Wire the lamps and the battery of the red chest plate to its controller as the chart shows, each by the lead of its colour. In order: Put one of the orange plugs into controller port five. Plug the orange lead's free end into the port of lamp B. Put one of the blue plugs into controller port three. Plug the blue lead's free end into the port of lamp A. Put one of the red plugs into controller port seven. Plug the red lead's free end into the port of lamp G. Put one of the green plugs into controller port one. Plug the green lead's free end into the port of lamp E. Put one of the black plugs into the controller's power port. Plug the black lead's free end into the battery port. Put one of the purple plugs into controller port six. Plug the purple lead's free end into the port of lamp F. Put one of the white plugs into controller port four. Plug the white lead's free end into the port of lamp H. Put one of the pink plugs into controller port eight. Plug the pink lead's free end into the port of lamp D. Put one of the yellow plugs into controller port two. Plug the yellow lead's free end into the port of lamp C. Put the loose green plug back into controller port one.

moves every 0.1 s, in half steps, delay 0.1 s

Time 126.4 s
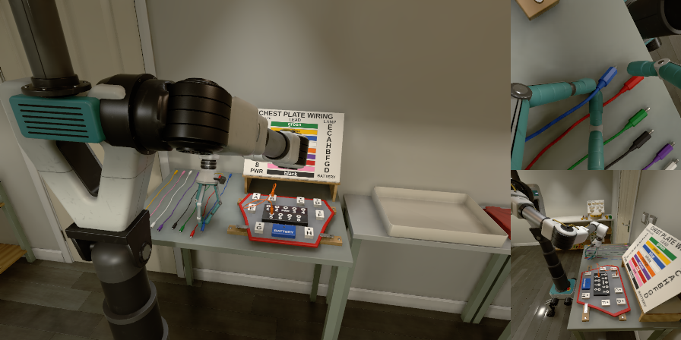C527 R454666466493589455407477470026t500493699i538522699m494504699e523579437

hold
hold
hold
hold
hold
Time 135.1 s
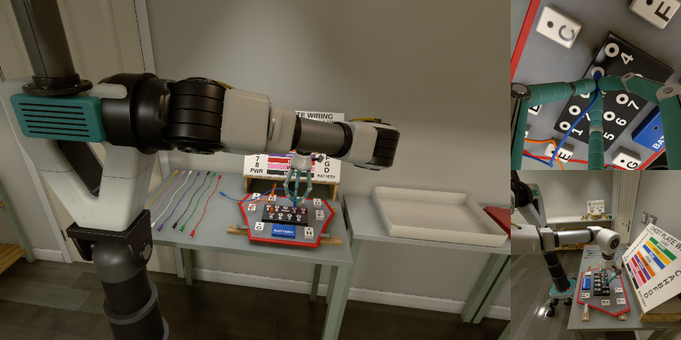C527 R542652485495600500486500401003t500493699i508504700m494504699e564558397

hold
R498504497
hold
R496504495499500498500
hold
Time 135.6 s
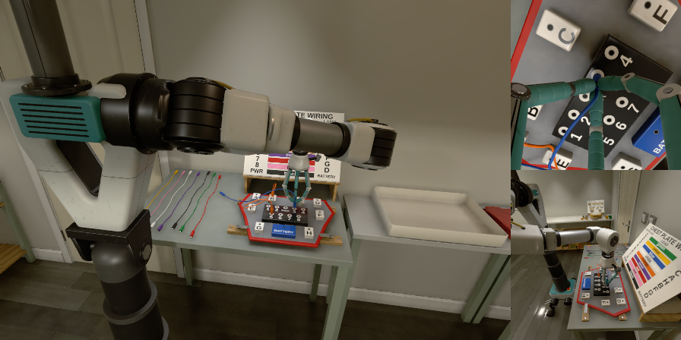C527 R542653485499600501486500401003t500493699i508504700m494504699e564558397

hold
R498502497
hold
hold
R498504497
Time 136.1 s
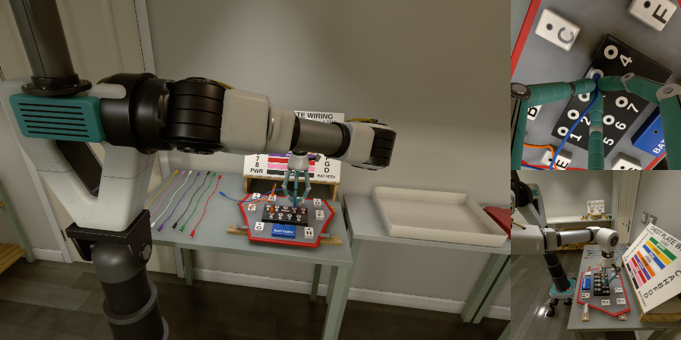C527 R542653485500600500486500401003t500493699i508504700m494504699e564558397

R499506496
R499510496
R499512496
R498514494
R498514494
R498516494
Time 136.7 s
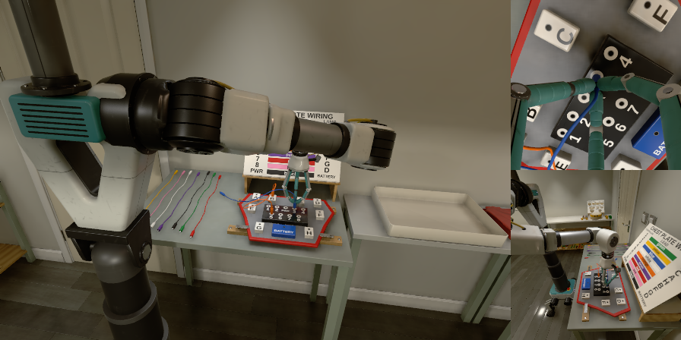C527 R542654484500600500486500401003t500493699i507504699m493504699e564558397

R498518494t500502501m502498501
R498518494
R498520494i497499500m503498500
Rt500504500i498499500m505498499
Rt500504499
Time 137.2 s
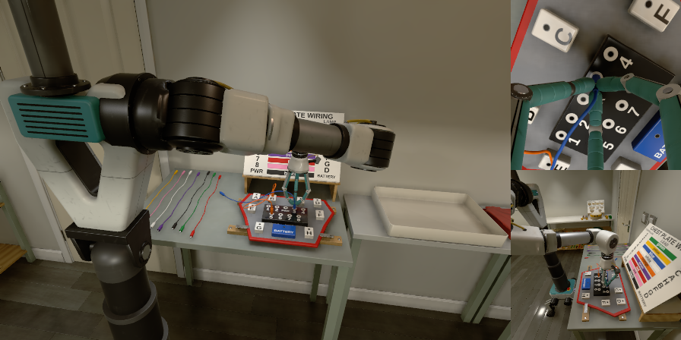C527 R542655484500600501486501401003t500492701i507504699m493504700e564559397

R498510494i497498499m504498499
R498508497
R498504497
R498502497
hold
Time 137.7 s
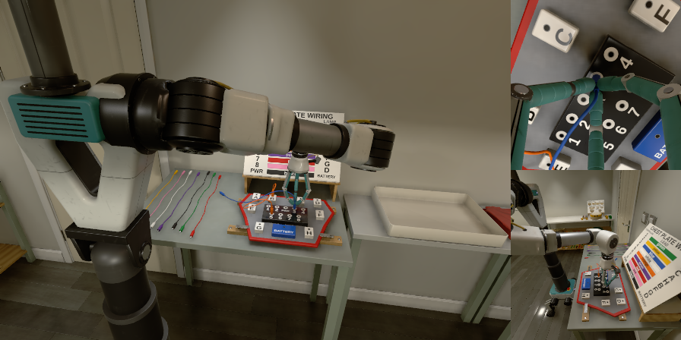C527 R542655484500600500486500401003t500493700i507504699m493504700e564559397

R498502497
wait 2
Rt500502500i498499500m502499500
R498500497t500500499i500499500m501500500
R498492497t500499500i501500500m499500500
R498478497t500498500i501501500m498501500
R498444497t500498500i502502500m497502500
R494410499t500497500i503502500m497502500
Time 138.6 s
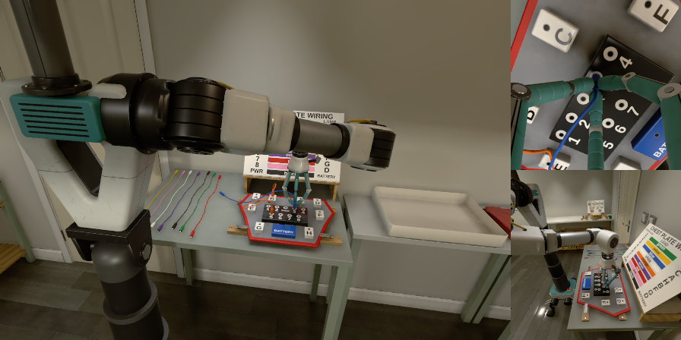C527 R542654484500600500486500401007t500491700i509505700m491505701e564558397

R485384504t500492500i507504500m494504500
R473376508500506500500t500488499i511506500m490505499
R452390520498522501500t500485499i514508500m487507499
R431416532498544501500t500486499i513508500m488507499
R414448540498572501500i507504500e476500557
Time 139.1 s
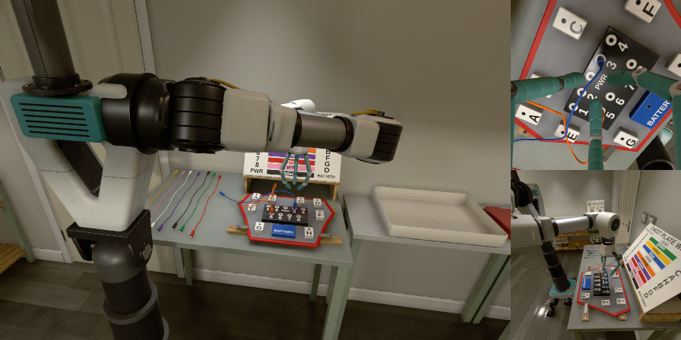C527 R538633486499600501480500402038t500475699i523513700m479512700e564553399

R407474544498596501500e468510566
R404488546498612501500e464516567
R402496544498618501500
R404498546498620501500
R404498546498622501500
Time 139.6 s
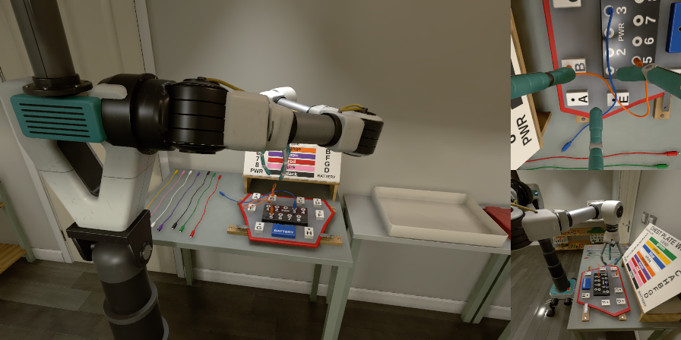C527 R520628495499600500423499436050t500468699i527516700m473516699e557556413

R404500546498622501500
R402498544501622502500
R402500544501622502500
R404500543500622503500e442522559
R404500546500622503500
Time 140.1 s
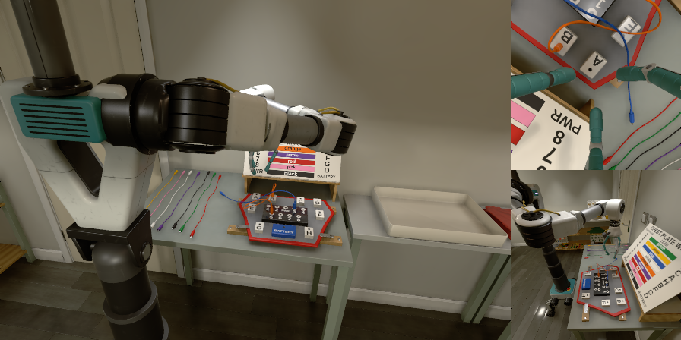C527 R501629505498600501401498513050t500468699i527516700m473516699e546562425

R404498546498622501500
R402498544498622501500
R404500543500622503500
R402500544500622503500
R405500545500622503500
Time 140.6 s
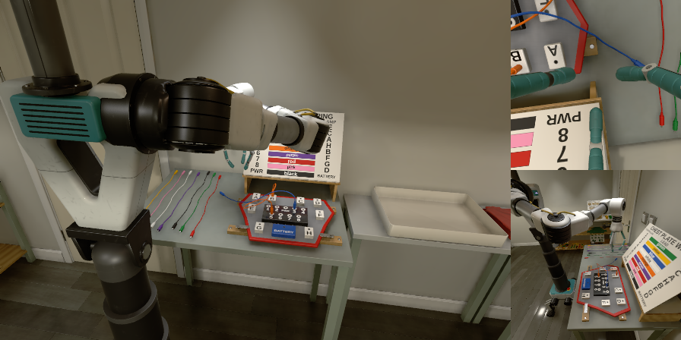C527 R483629514498600501443498582050t500468699i527516700m473516699e531566437

R408508542500616503500e419520546
R417522538500604503500
R437558527500580503500
R458594518501552502500
R478628507500528500500
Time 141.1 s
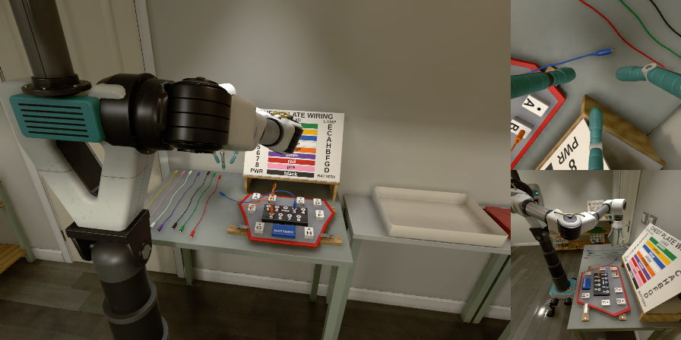C527 R467634522497600502510498599050t500468699i527516700m473516699e517572444

R491642502
R496630498
R498606497e482536487
R498566497503500500500
hold
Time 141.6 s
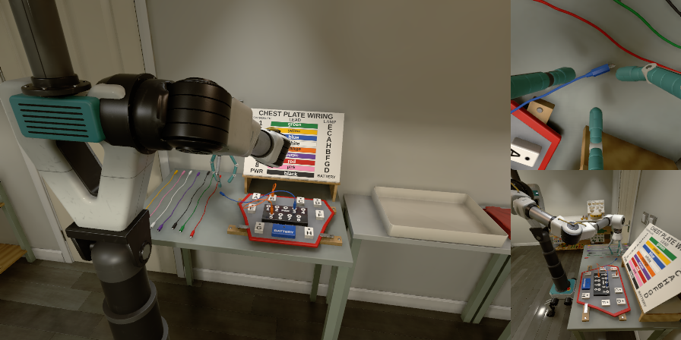C527 R465659523498600502518499598050t500468699i527516700m473516699e512581441

hold
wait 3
Rt500501500i502501500m501499500
hold
hold
Ri502501500
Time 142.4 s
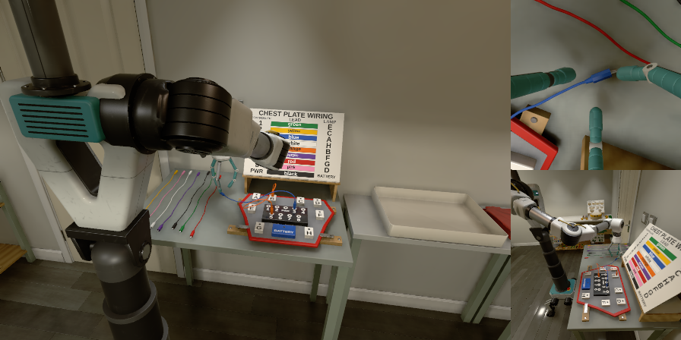C527 R465662523497600503518498598050t500469699i530517700m474515699e512582441

Rt500501500i502501500m501500500
Ri502501500
Ri502501500
Ri502501500m501499500
Rt500501500i502501500
Ri502501500
Ri502501500
Ri502501500m501500500
Rt500501500i502501500
Ri502501500
R498500497t500503501i503502500m503498501
R501510494500508500500
R505524491500516500500t500503501i501501500m503498501
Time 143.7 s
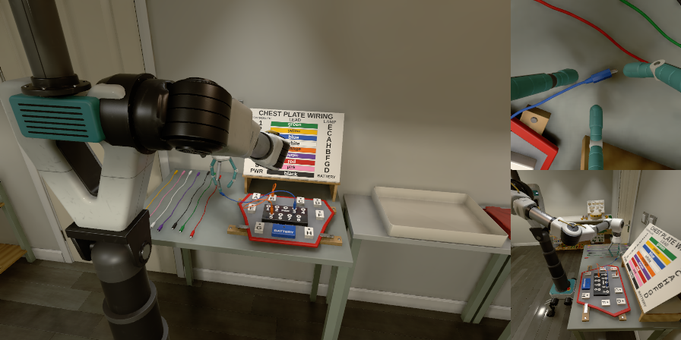C527 R465662523497600503518498598050t500473700i536521700m478513700e512582441

R511534488500522500500t500503501m503498501
R513538487500524500500t500503501m503498501
R510532490500520500500t500504501m504498501
R505526491500514500500t500505500m505497500
R503516495t500505500m505497500
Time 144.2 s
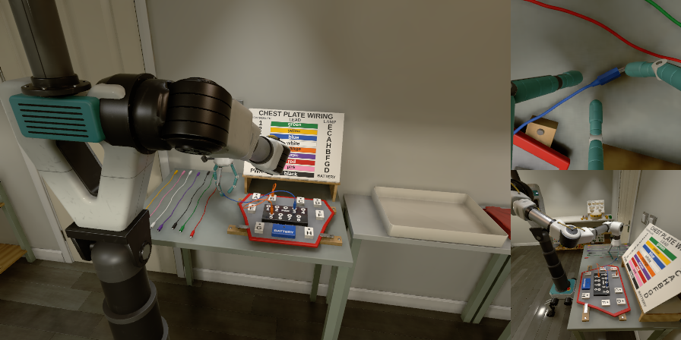C527 R467669521498600502532498595043t500478701i537521700m483510701e512586438

R500510497t500506499m506496499
Rt500506499m506496499
Rt500506499m506496499
Rt500505500m506497499
Rt500505500
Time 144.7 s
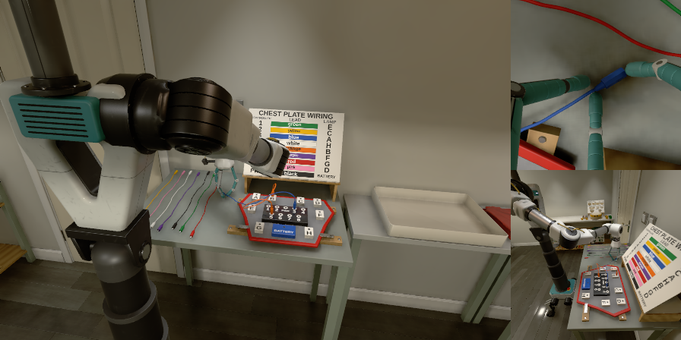C527 R468671521498600503534498594030t500488700i537521700m492504700e512586438

R499496498507500505500t500505499
R497494500514502512500i499499500
R499490498523502520500
R498486497531500526500t500501500
R500482497536500530500i501500500
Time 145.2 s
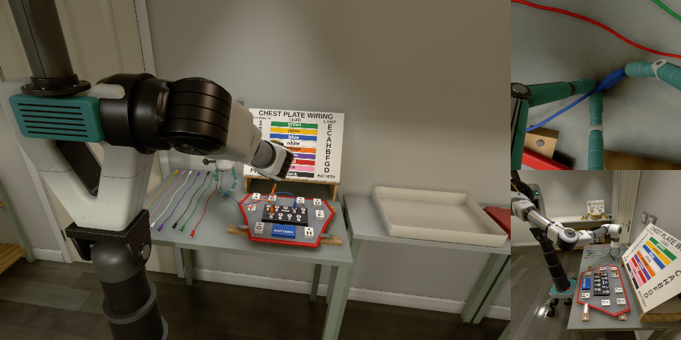C527 R467670522491599510535493594024t500493699i536521700m495503700e519589432

R500478497539500533500
R499478496539500533500
R499478496536500530500
R499484496527500522500
hold
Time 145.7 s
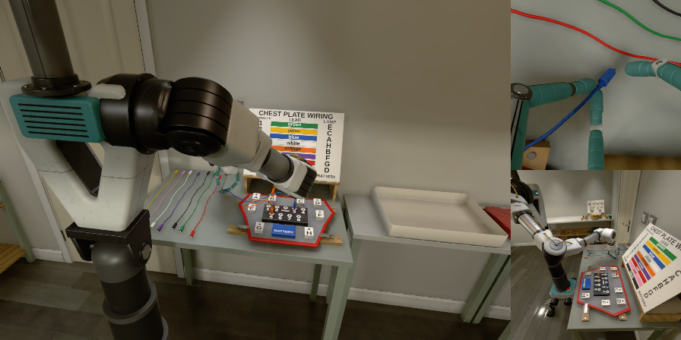C527 R466666523471589534538478590024t500493700i537521700m495504700e531594417

hold
hold
hold
hold
hold
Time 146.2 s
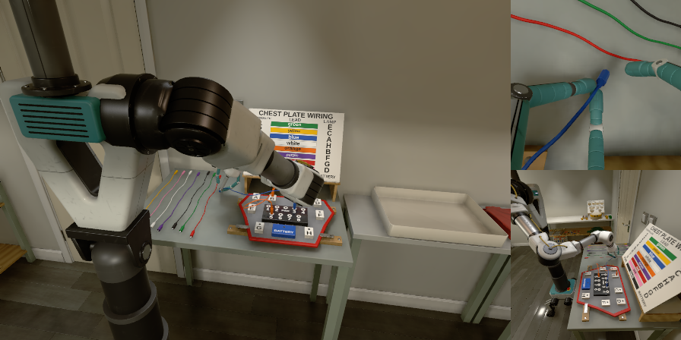C527 R466665523468587539539475589024t500493700i537521700m495504700e532595415

hold
hold
Ri494497500
Ri497499502
Ri497499502
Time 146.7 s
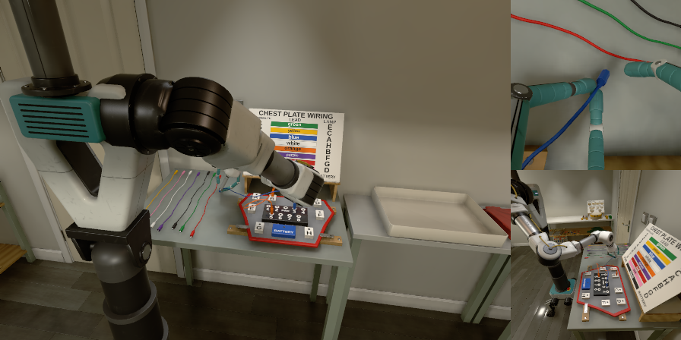C527 R466665523468587538539475589022t500493700i533519700m495504700e532595415

Ri497498502
Ri495497501
Ri495497500
Ri494497500
Ri494497500
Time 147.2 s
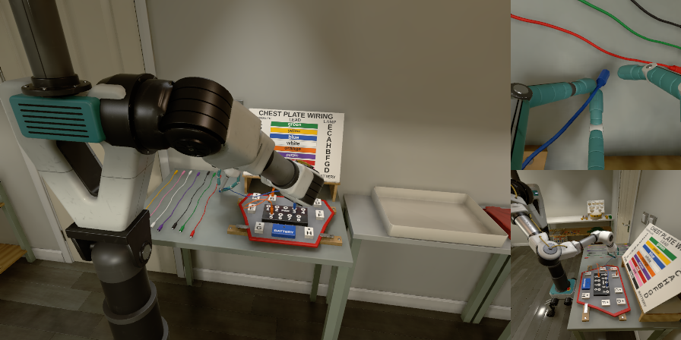C527 R466665523468587538539475589018t500493700i528516702m495504700e532595415

Ri494497500
Ri494497500
Ri494496500
Ri494496499
Ri494496499
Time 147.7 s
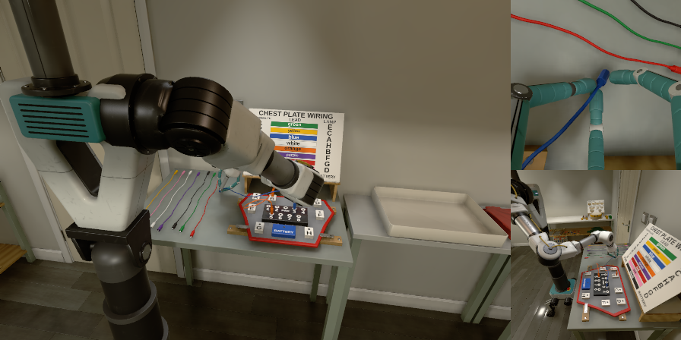C527 R466665523468587538539475589010t500493700i518511702m495504700e532595415

Ri494496499
Ri494497499
Ri494497499
Ri494497499
Ri495497499
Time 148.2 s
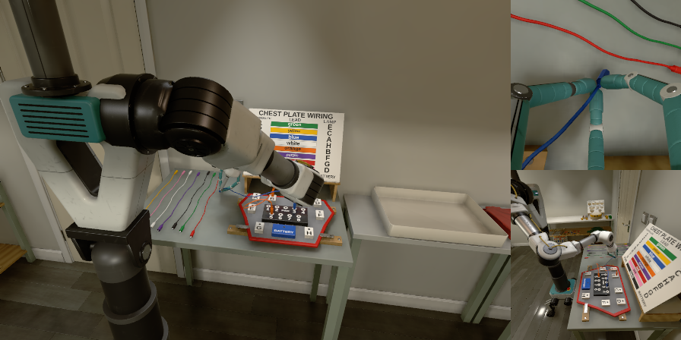C527 R466665523468587538539475589004t500493700i510506700m495504700e532595415

Ri495497499
Ri495497499
R499496498
R499488498i495497498
R500474497i494496498m501500499e512484506
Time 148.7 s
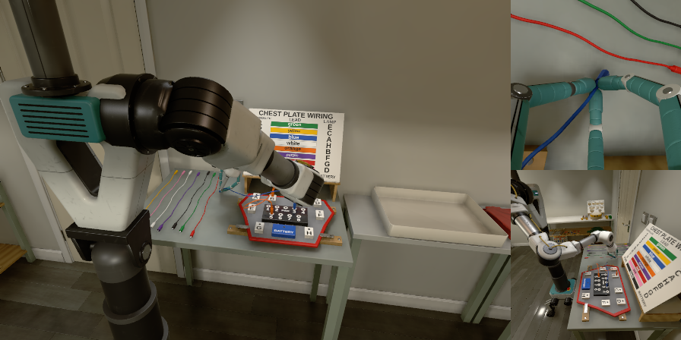C527 R466665523468587538539475589003t500493700i508505700m494503700e532595415

R509448495498496497500i493496498
R519422492494494492500
R537392486492490486500t500502499
R551370480488486482500t500503499i494498498m502500499
R565356476484482477500t500504499m503500500
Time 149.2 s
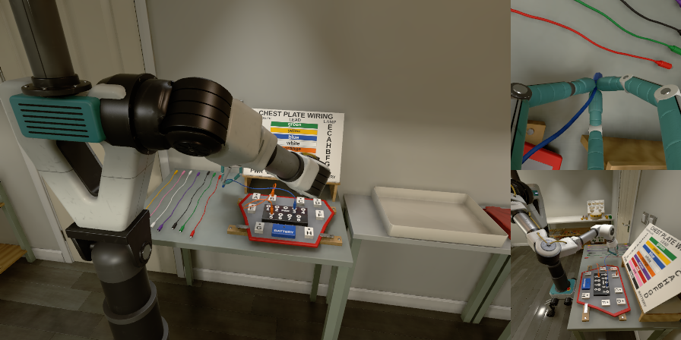C527 R471650521472590534533476591002t500493700i507504700m494503699e538587417

R573356473482480474500t500505499m504500500
R586374470477476465500
R598402463474472457500
R607442461474468452500
R604482461476470450500e511446520
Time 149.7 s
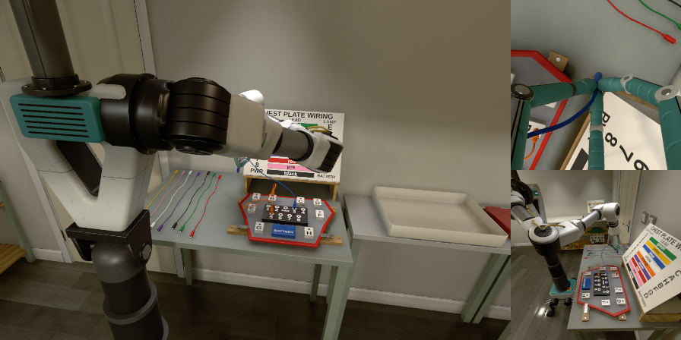C527 R490629515490598518513483598002t500494700i506505701m494504700e544570423

R583530467483476460500
R560564475492486471500
R535584483501494482500
R517586489504498489500
R505572493505498493500
